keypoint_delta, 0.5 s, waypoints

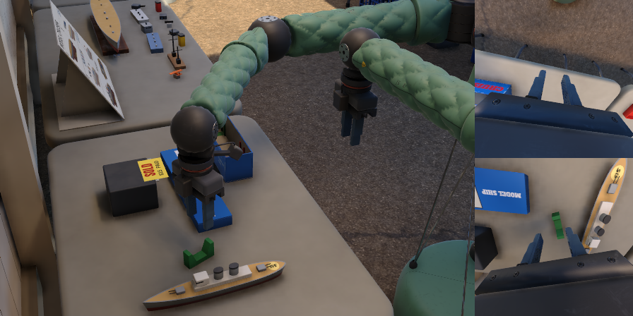R -80 729 897, 1 100 0, 65 0 -76, 46. L 255 653 1091, 1 100 0, 32 -1 -95, 32. Camera 836, 0 55 84, 100 0 0

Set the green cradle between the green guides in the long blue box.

R495518483498500499499500500 L500500500501501501501501501
